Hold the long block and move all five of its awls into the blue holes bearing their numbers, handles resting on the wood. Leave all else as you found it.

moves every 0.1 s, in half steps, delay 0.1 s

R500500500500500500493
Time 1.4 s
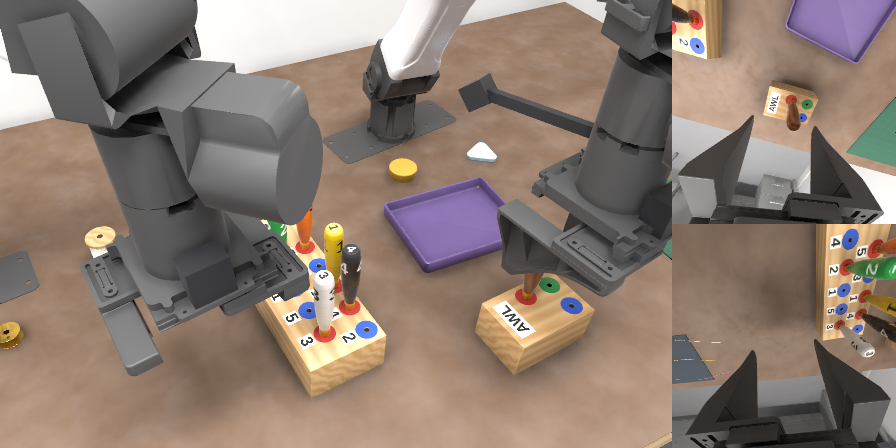C544 R471597324499600500584501554075 L548597342500600500584500554075

R501498503501496498500 L497500508499498502500
R506498508499488496488 L494498519496498505500
R508494513499478491500 L484496535492496510500
R512492521499468485487 L476494547489494513500
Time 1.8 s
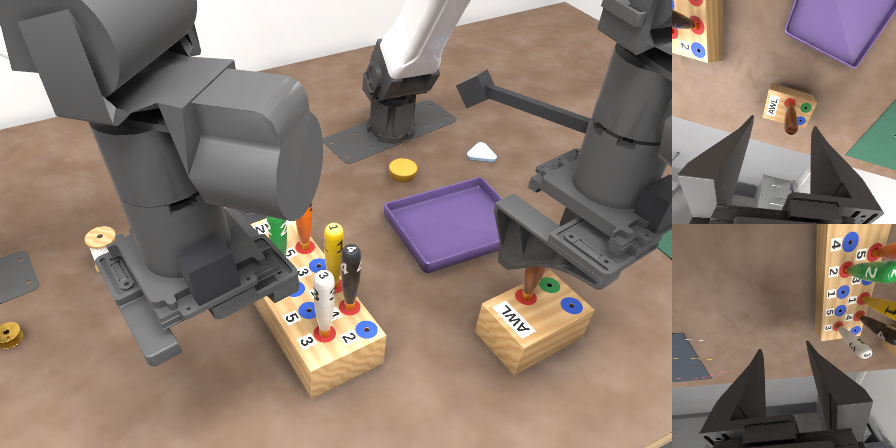C544 R472597325501600500582499558056 L547597345498600499584503554075

R515490524499464483500 L470496553486492516500
R517490525497462482488 L466500552486490516500
R517488525497462482500 L460504550486490516500
R516488527497460482494 L454506548488492517485
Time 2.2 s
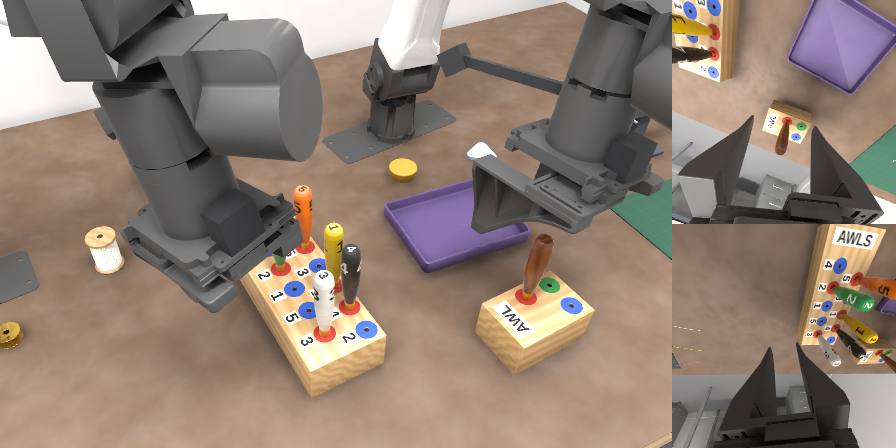C544 R475595329512599501565492575031 L541596354488599490580516558075

R516488527499462483500 L451508545488492517500
R518490527499462485500 L448512542486492516471
R518490527499462485500 L448512537486492516500
R516488527497462482500 L448512537488490517480
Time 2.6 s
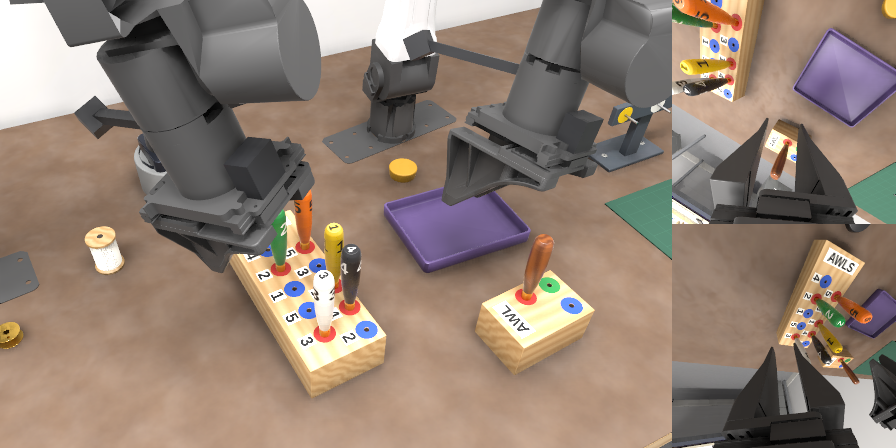C544 R478593334522598504543487589025 L532598362478596480575529560040

R515488526497460482500 L446512537488490517500
R516488527497460482500 L442512534486492516480
R516488527499462483500 L439512530486492516500
R516488527499462483500 L438510528485492518500
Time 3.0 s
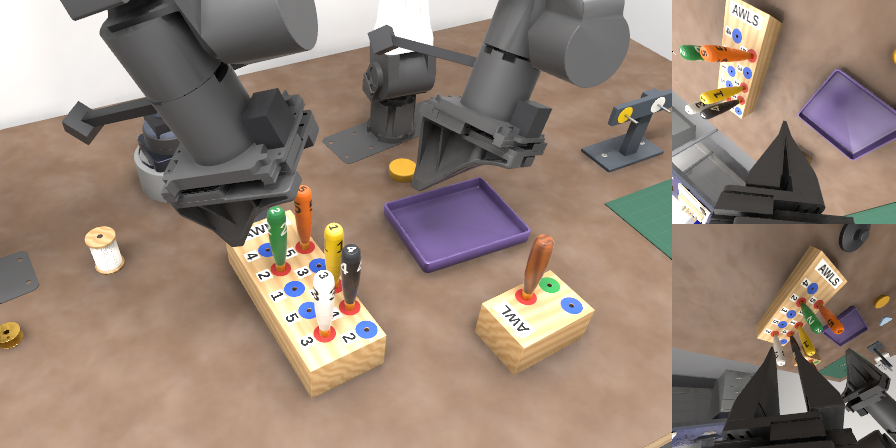C544 R481591339531595510518484597025 L522600369470591471567542561000

R516490527499462483500 L437508525487492519500
R516490527497462482500 L438506522488492517500
R516490527497462482500 L439506520488490517500
R516490527497462482500 L439506518486490516500
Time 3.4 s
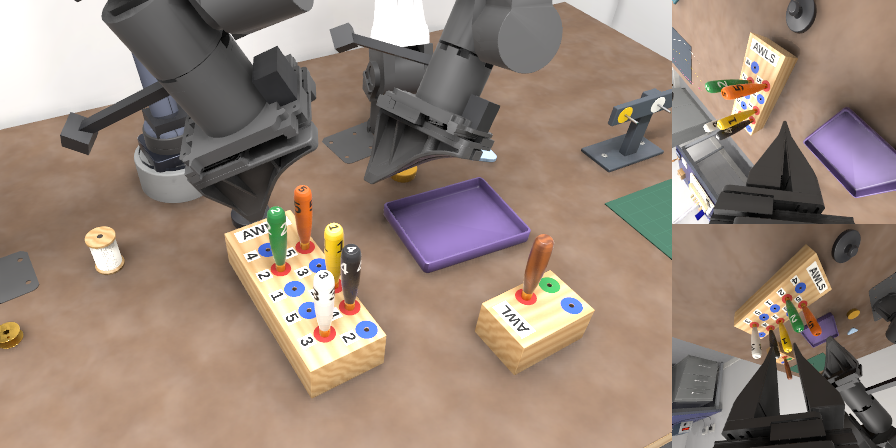C544 R483589344537591518492484598025 L510602373462584461559554560000

R516492528499460483500 L436508515486490516500
R516492528499460483500 L434508508488492517500
R515496526499464483500 L437508500488492517500
R515498524499468485500 L444508492489492513500
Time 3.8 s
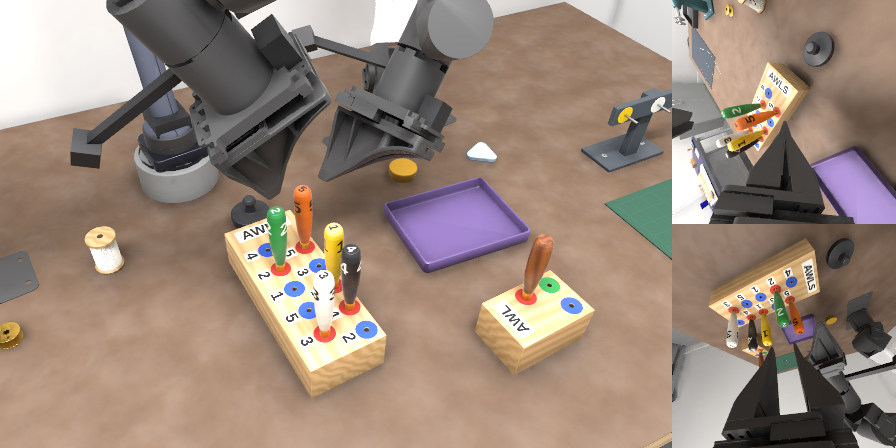C544 R486587349541587527465487593025 L498603375455576452548566558000

R511502518498474487500 L457506490492494510500
R508502513499482491500 L472506491494496506500
R506502508499490496500 L485504493496498505500
hold
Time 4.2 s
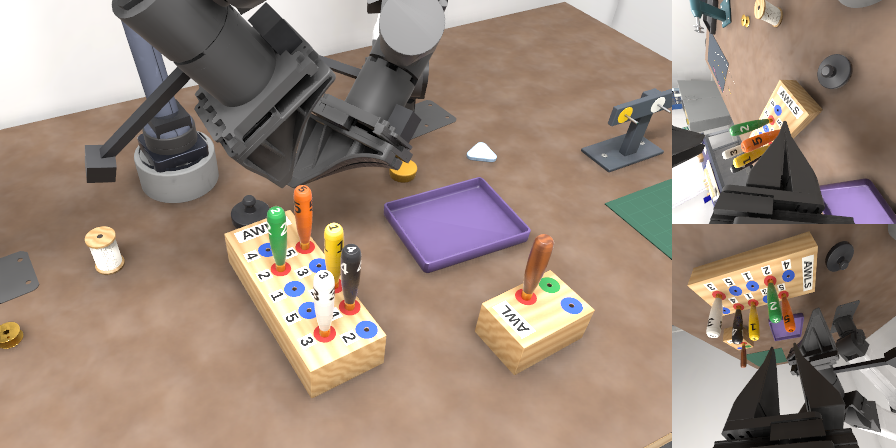C544 R488587352543584533451491587025 L491604373452570447542571556000

R501500503501498498500
L498500499
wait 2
R503512497496496499500 L500514494
R504526493494496500500 L500530487502500501500
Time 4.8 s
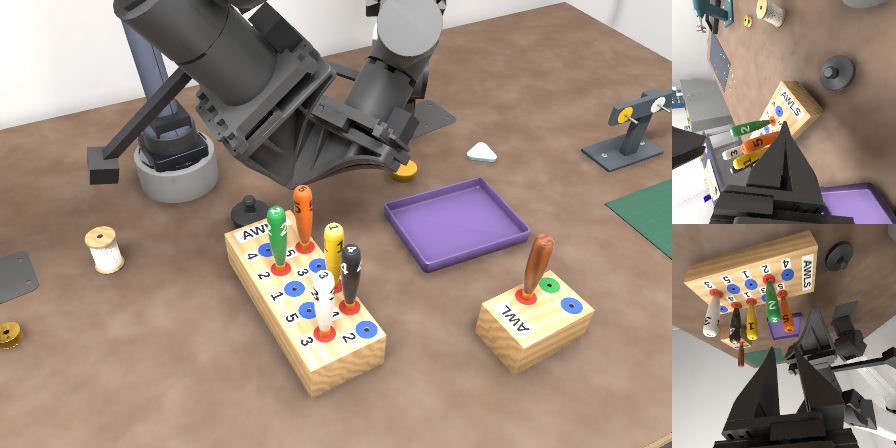C544 R488588353543584534450491586025 L490604373452569446542572556000

R504548495494496500500 L499542485
R503564497 L498542487502502501500
R500562500 L499536489502502501500
R500548500 L501530496503502499500
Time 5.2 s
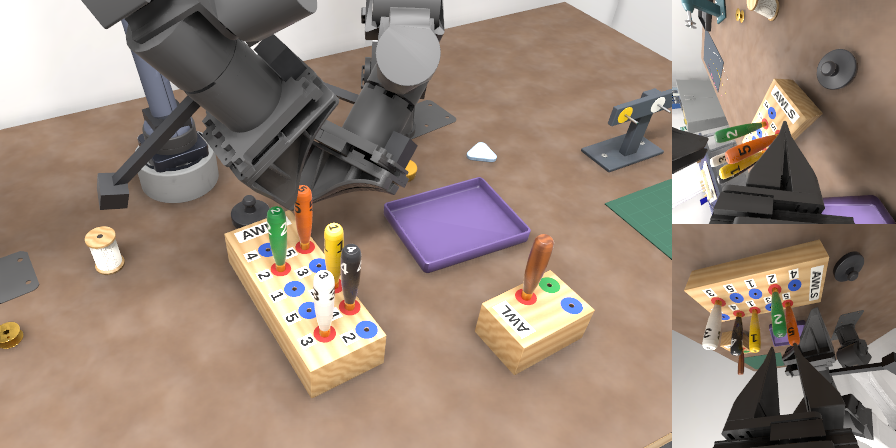C544 R488595352542585532448494585025 L490611371452570447541571556000

R501532498 L509534511508500494500
R500520500 L513540523515498492500
R500510500 L515538526516496491500
L514538528
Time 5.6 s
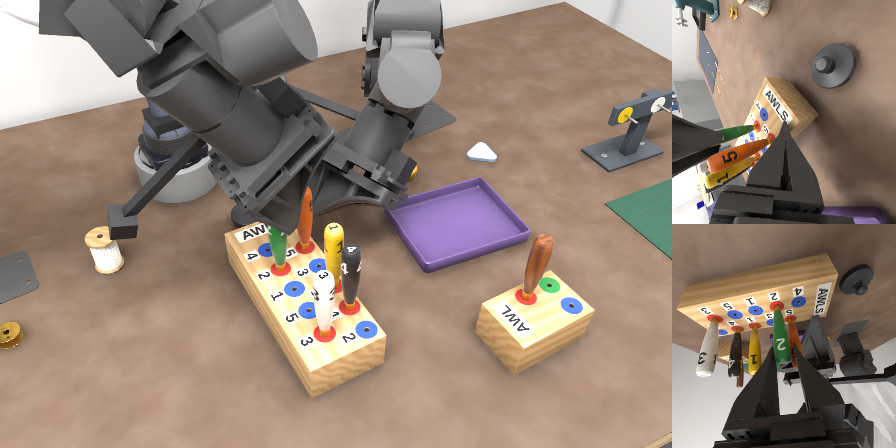C544 R488602352542585532448494585025 L490615370451570448542571557000

hold
R500502500500500500475
hold
hold
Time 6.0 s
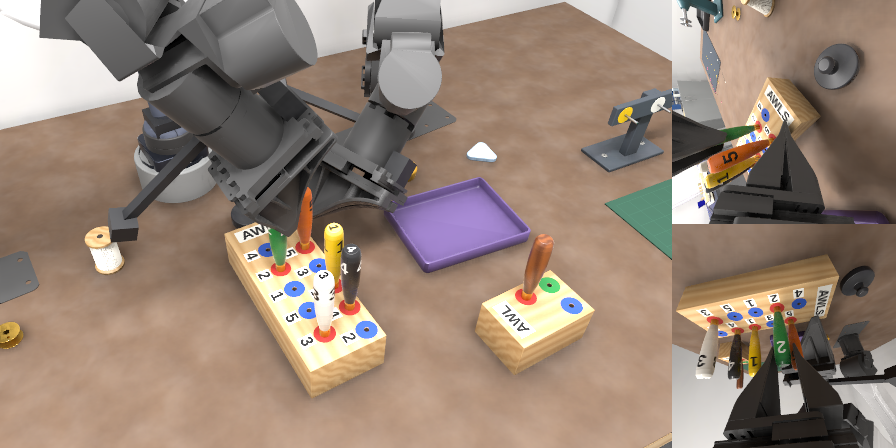C544 R488603352542585532448494585017 L490615370451569447541572556000

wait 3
R500486500
R500468500
R500442500
R498424499
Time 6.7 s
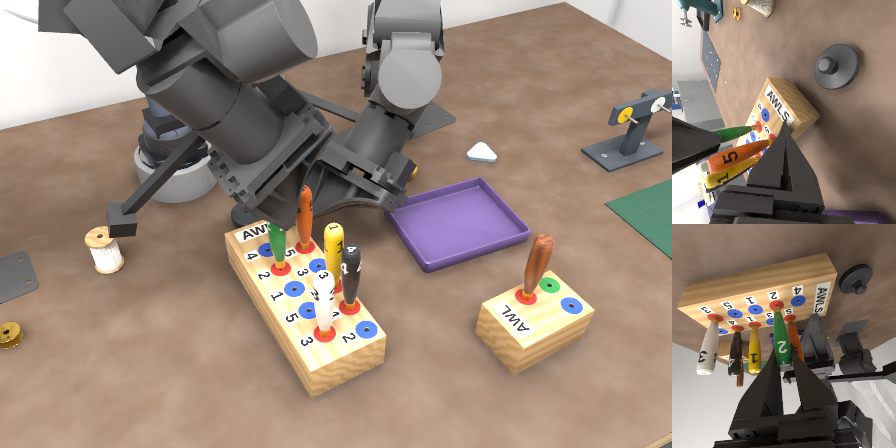C544 R488600352542585532448494585017 L490615370451569447541572556000

R501408498
R501400498
R506396496
R514400490
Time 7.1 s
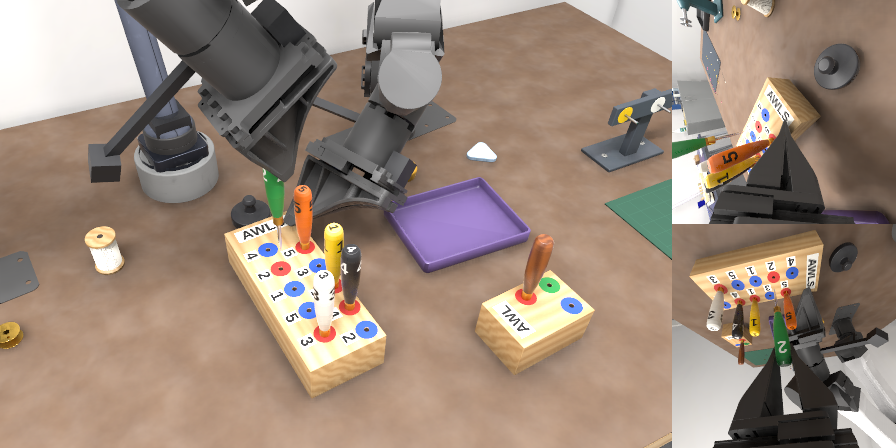C544 R489584352542585532448494585017 L490615370451569447541572556000

R535422470502500501500
R555450449504500499500
R564476433508500494500 L518536529
R566496427510500489500
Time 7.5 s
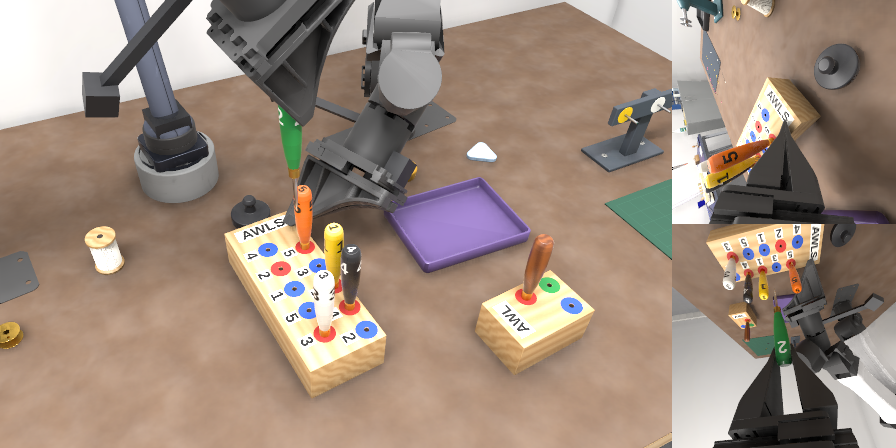C544 R495569347542585533449493586017 L490615370451569447541572556000

R566522434507498492500
R564550446501498498500
R549574468497498503500
R529586489496498505500
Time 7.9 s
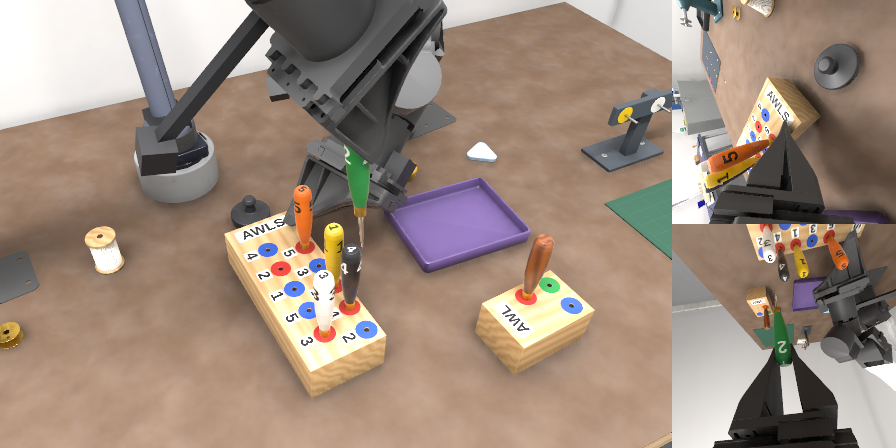C544 R507573335544582536448490585017 L490615370451569447541572556000

R513584498
R502574501
R497546501499500502500
R500522500
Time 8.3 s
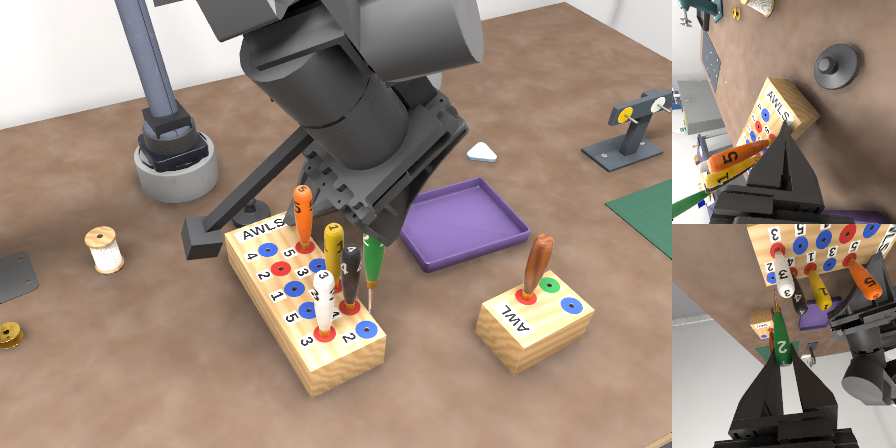C544 R510588333542584535448490585017 L490615370451569447541572556000

hold
hold
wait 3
R498500499
R496502499
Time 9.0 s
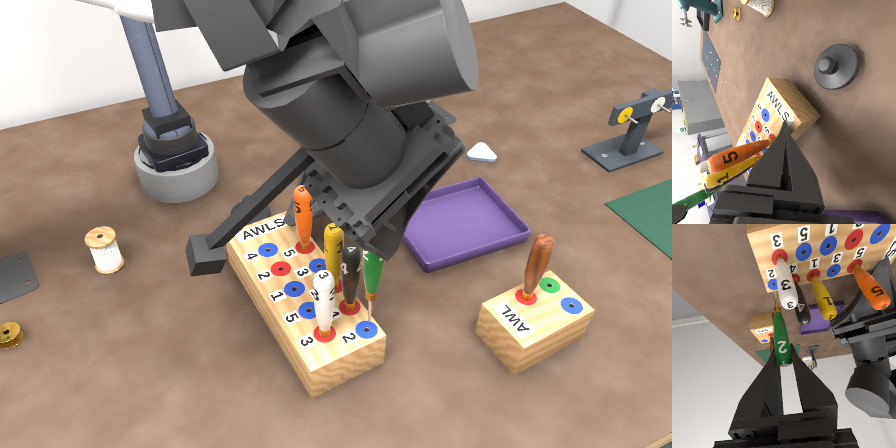C544 R510591333542584535448490585017 L490615370451569447541572556000

R498506499
R500508500
R501512498
R501514498
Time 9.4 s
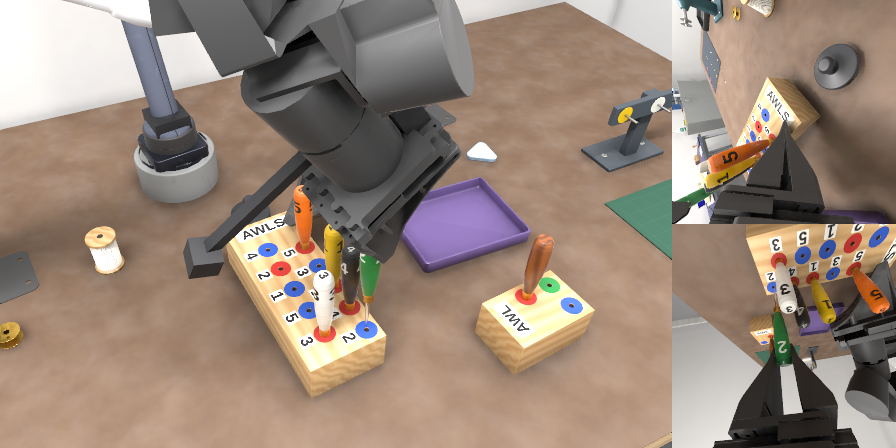C544 R510592333542584535448490585017 L490615370451569447541572556000

hold
hold
hold
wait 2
R502514501
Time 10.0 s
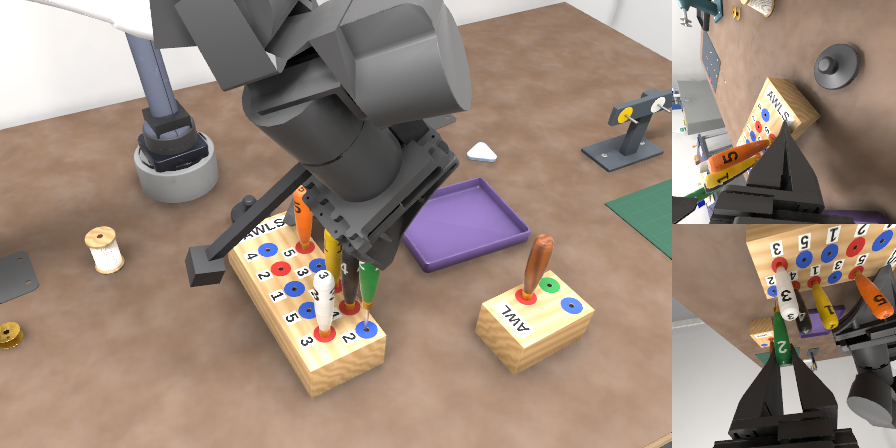C544 R510594333542584535448490585017 L490615370451569447541572556000

R502528501
R503538499
R503536499
R501528498
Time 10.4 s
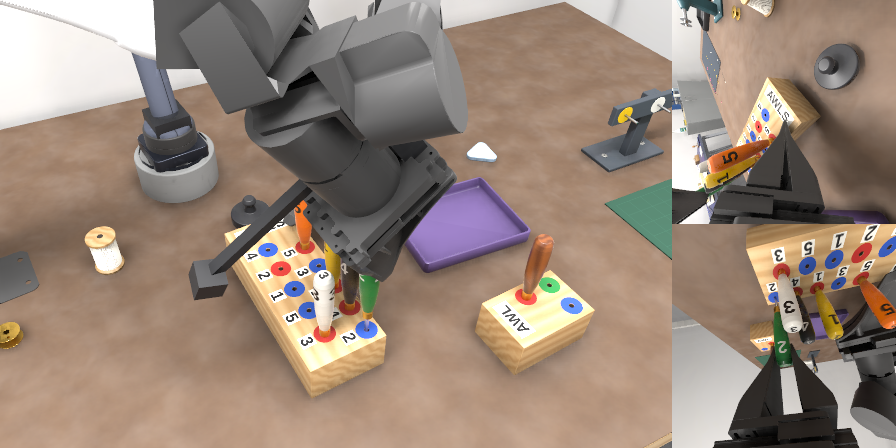C544 R510598334542584535448490585017 L490615370451569447541572556000

R501520498
hold
R500504500500500500510
R501500498500500500508
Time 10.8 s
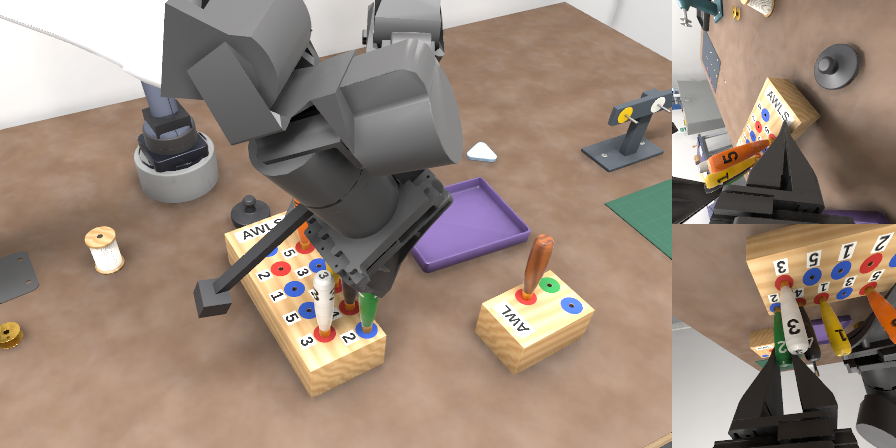C544 R510602333542584535448490585017 L490615370451569447541572556000

hold
R502500501
hold
hold
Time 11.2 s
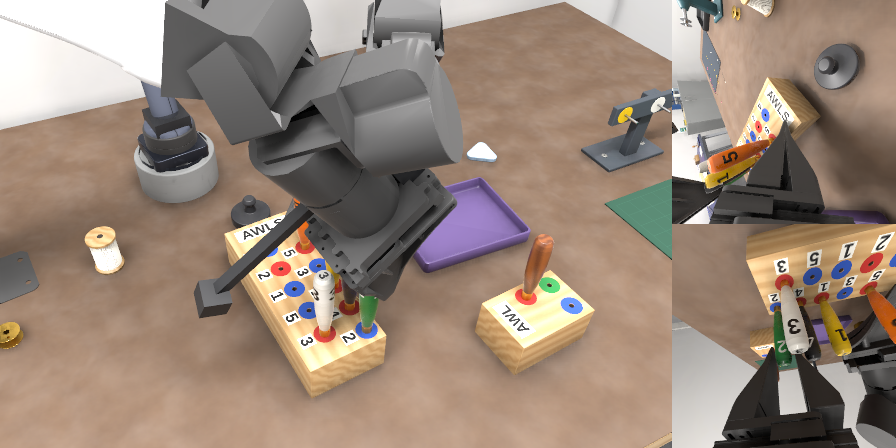C544 R510602333542584535448490585025 L490615370451569447541572556000

hold
R500484500
R497466501
R496446505498500499500
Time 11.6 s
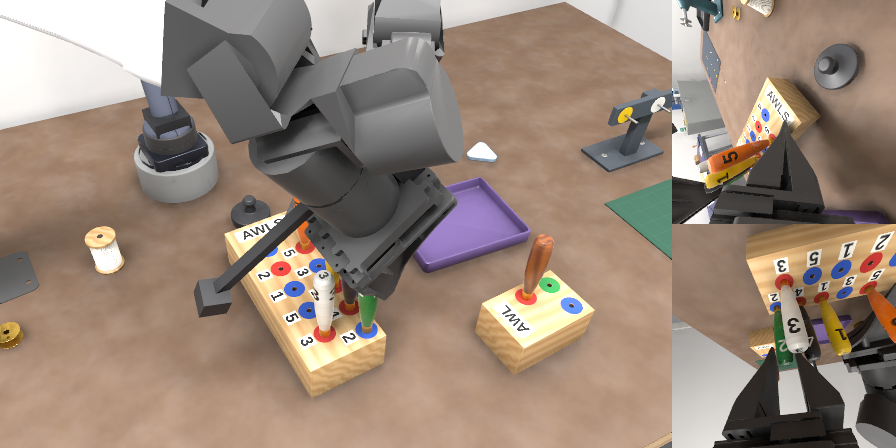C544 R510601333542584535448490585025 L490615370451569447541572556000

R491434514
R479442537496502501500
R466464556
R463492561497502503500
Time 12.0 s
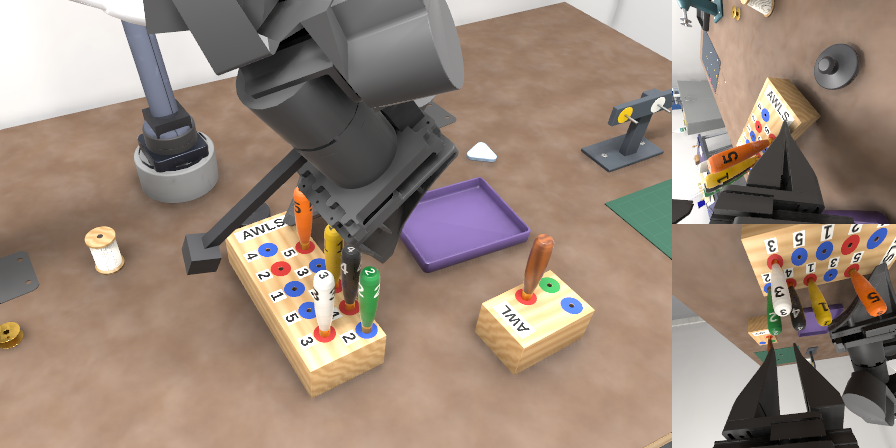C544 R508591336542584534448492585025 L490615370451569447541572556000

R470508551
R480516534
R490514518
R496510507
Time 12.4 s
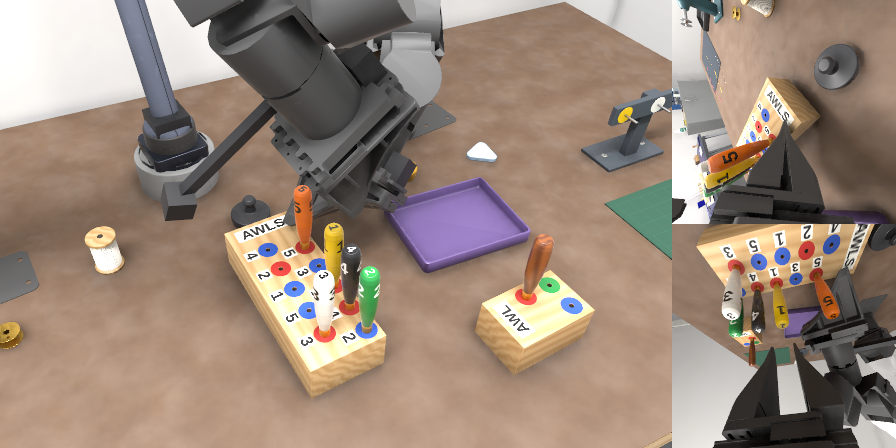C544 R503591346542585532449493586025 L490615370451569447541572556000

hold
hold
hold
hold
R499510497
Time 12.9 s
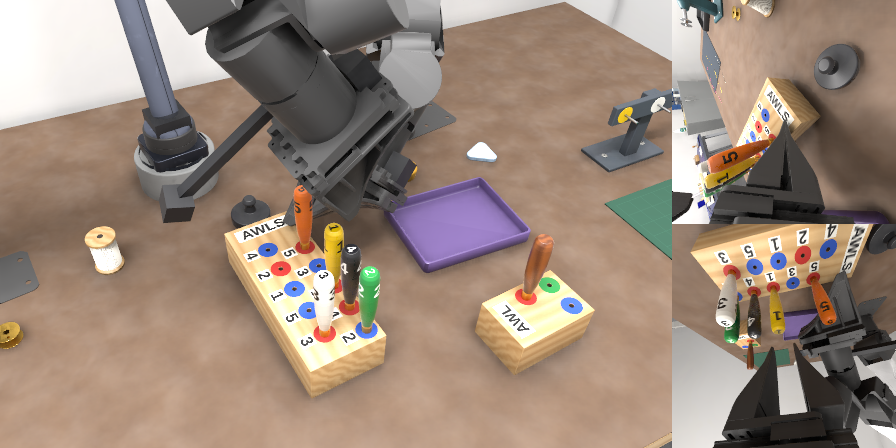C544 R502592347541585533449492585025 L490615370451569447541572556000

R497524495500502500500
R499540497
R501550498
R501542498
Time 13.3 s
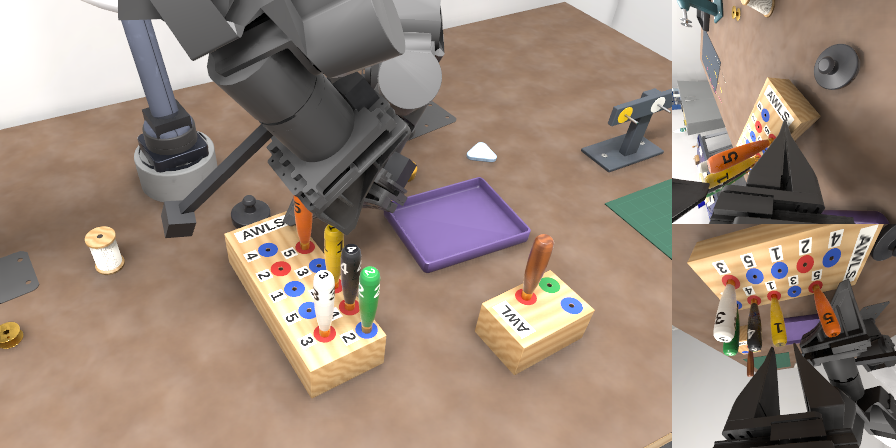C544 R502598346541585532449492586025 L490615370451569447541572556000

R501528498
R501514498
hold
hold
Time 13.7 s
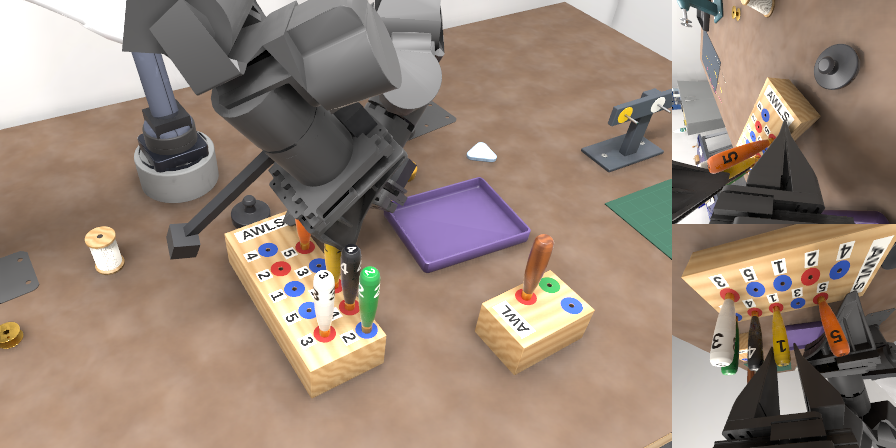C544 R502603346542585532449492586025 L490615370451569447541572556000

R500502500501500498475
hold
hold
hold
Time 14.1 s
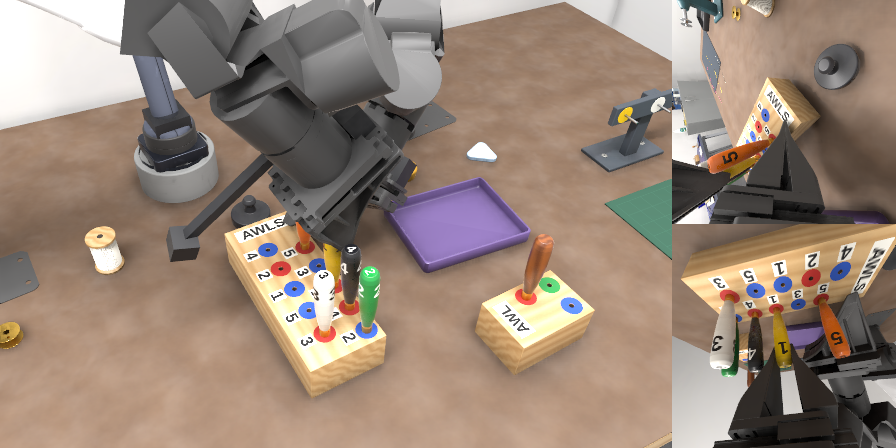C544 R502603346542585532449492586017 L490615370451569447541572556000

R500498500500500500500
hold
R501498498
hold
R500500500
R500498500
R500488500
R500472500
